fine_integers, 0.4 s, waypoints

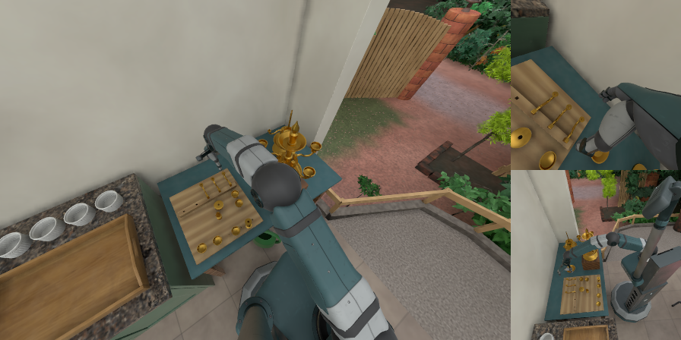R 243 674 236, -4 -23 -97, 24 94 -23, 96, tips 15 4 124, 22 119 118, 4 121 122. Base. Head 40 56. Camera -6 219 895, 43 36 -83, 64 -77 0
24307,67390,23557,-3812,-30857,3680,9600,1481,420,12400,2229,11892,11791,445,12135,12222,0,0,0,6981,9786

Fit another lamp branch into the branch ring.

20504,68425,8026,-3057,-30967,3703,9599,1484,433,12404,2220,11822,11836,446,12050,12221,1,0,-3,6977,9786
